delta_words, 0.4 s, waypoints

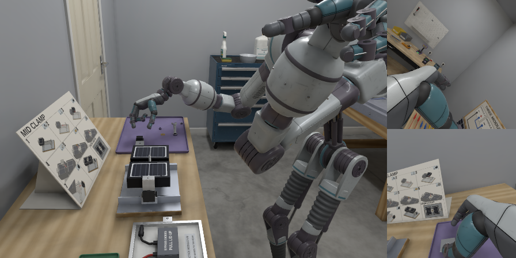R -218 515 1241, -6 71 -70, -99 4 13, 31, tips 21 22 153, 22 94 155, 8 54 93. L 158 33 423, -87 23 -43, -44 1 90, 119, tips 21 14 152, 30 -130 154, 6 -130 154. Base. Camera 612, 1 39 92, 100 -3 0

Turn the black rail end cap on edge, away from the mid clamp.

R left 18 down 37 away 44 ccw 14 tipleft 3 open 1t500500500i500500500m500500500 L right 0 tipaway 0t500500500i500500500m500500500 B500500500
